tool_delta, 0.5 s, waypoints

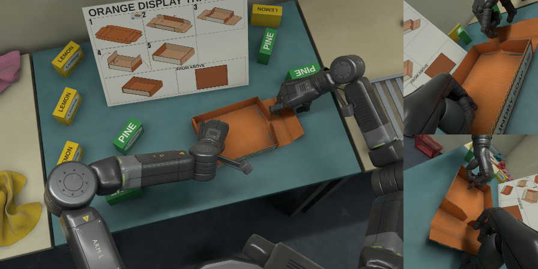R 249 1128 515, -9 100 -1, -98 -9 -16, 30, tips 17 16 108, 16 79 109, 6 44 74, -10 40 66, -21 39 60. L 55 1145 429, 3 99 10, -26 11 -96, 0, tips 21 -44 81, 17 -48 124, 6 -43 74, -10 -40 66, -22 -39 60. Base. Camera 1939, 1 93 37, 100 -1 0

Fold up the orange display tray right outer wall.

R506529508484500500501t498498501i500500500m500500499r500500500l501500499 L500503516497499500501t501499501i497477504m500500500r500501500l500500500 B500500500
